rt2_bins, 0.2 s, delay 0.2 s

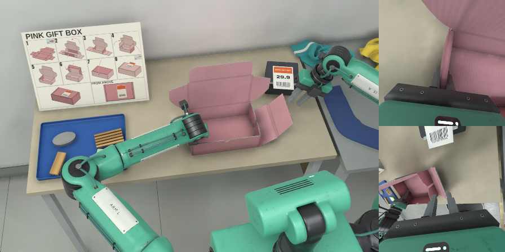R 594 -269 158, 9 42 -90, -28 -86 -42, 25. L 632 93 22, 46 -5 -89, -9 -100 0, 9. Base. Camera -208 282 1286, 57 -13 -81, -24 -97 -1

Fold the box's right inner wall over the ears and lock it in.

0 128 136 100 129 128 131 197 128 128 128 128 128 128 237 128 128 128
